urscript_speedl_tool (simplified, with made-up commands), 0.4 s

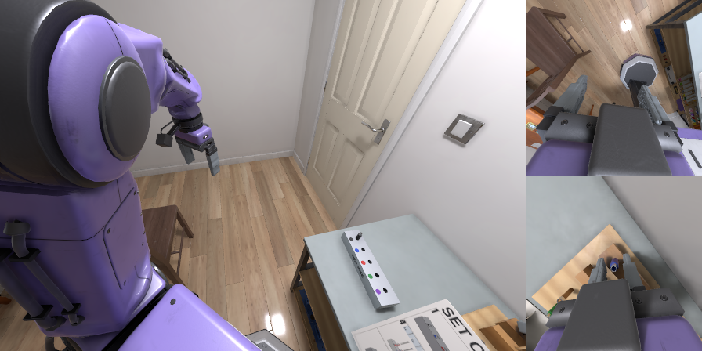R 784 675 68, 10 94 33, 95 0 -30, 32. L -184 333 412, 0 100 0, 86 0 -51, 94. Base. Camera 756, 0 68 73, 100 0 0

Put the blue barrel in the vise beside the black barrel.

right: speedl(in_tool([0.000, 0.000, 0.000, -0.01, 0.00, 0.02]), a=5)
right: rq_move(254)
left: speedl(in_tool([0.000, 0.000, 0.000, 0.00, 0.00, 0.00]), a=5)
left: rq_move(0)
set_base([0.000, 0.000, 0.000])
